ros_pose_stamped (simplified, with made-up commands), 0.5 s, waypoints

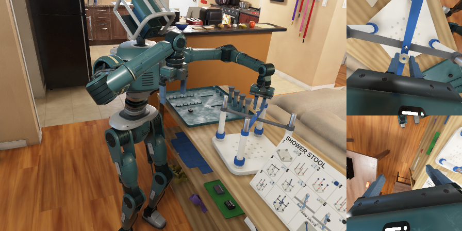R 377 -178 478, 0 0 -100, 0 100 0, 110. L 531 350 283, 0 0 -100, -99 -14 0, 26. Base. Camera 963 -926 909, -54 69 -48, 78 63 4
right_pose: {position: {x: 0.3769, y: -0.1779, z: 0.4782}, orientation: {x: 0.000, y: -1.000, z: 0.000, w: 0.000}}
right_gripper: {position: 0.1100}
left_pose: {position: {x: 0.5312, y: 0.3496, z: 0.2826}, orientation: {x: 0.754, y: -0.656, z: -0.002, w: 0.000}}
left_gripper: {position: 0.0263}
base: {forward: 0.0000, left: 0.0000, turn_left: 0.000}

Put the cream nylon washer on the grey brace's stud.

left_pose: {position: {x: 0.5342, y: 0.3282, z: 0.2778}, orientation: {x: 0.755, y: -0.656, z: -0.009, w: 0.003}}
left_gripper: {position: 0.0012}
base: {forward: -0.0003, left: 0.0002, turn_left: 0.001}
